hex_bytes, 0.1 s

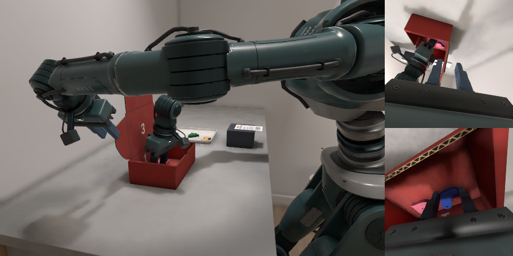R -109 338 737, -19 98 10, -47 0 -89, 42. L -215 187 623, 23 70 67, -96 5 27, 28. Base. Camera 362, 0 27 96, 100 0 0

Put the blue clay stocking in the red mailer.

8098047FF800800800844800800800800800800BE8800800800
